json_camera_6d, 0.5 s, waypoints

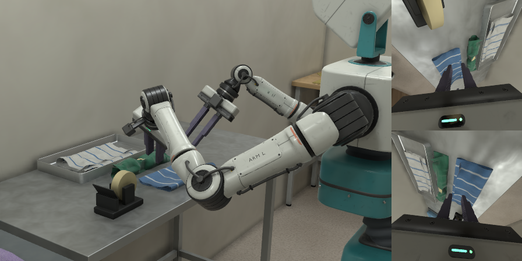R -14 26 1751, -62 79 1, 74 58 -34, 29. L -118 69 1596, -7 57 82, -73 -59 35, 28. Base. Camera 1446, 3 -96 -28
{"right": {"position": [-0.014, 0.026, 1.751], "rotation": [0.274, 0.203, 0.940, 0.739, 0.581, -0.341], "gripper": 0.029}, "left": {"position": [-0.118, 0.069, 1.596], "rotation": [-0.678, 0.576, -0.457, -0.732, -0.586, 0.348], "gripper": 0.028}, "base": [0.000, 0.000, 0.000]}

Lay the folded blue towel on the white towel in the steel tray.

{"right": {"position": [-0.014, 0.021, 1.776], "rotation": [0.239, 0.164, 0.957, 0.682, 0.674, -0.285], "gripper": 0.069}, "left": {"position": [-0.119, 0.064, 1.620], "rotation": [-0.722, 0.537, -0.437, -0.678, -0.677, 0.286], "gripper": 0.068}, "base": [0.000, 0.000, 0.000]}
